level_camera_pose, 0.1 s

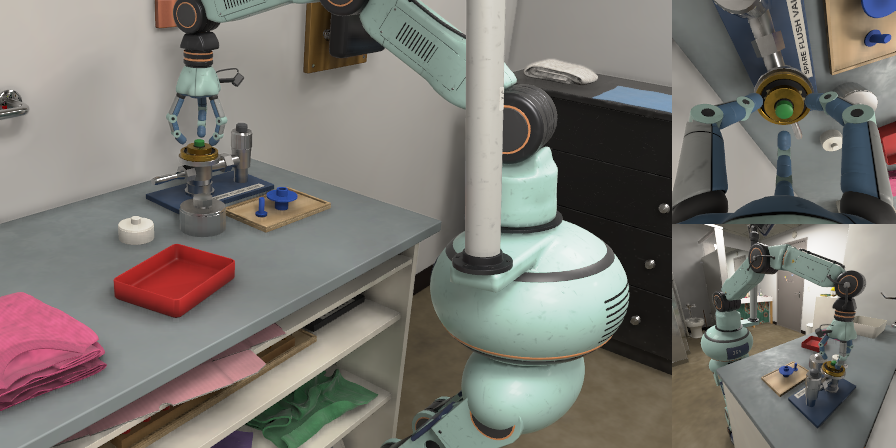R -261 465 1524, 0 100 -1, 3 -1 -100, 56, tips 0 -36 147, 31 18 147, -31 18 146. Base. Camera 607, 3 39 92, 100 -7 0
R435616631500600499503499400056t500500500i500500500m500500500 B500500500

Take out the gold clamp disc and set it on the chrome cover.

R435619631500600499503499400056
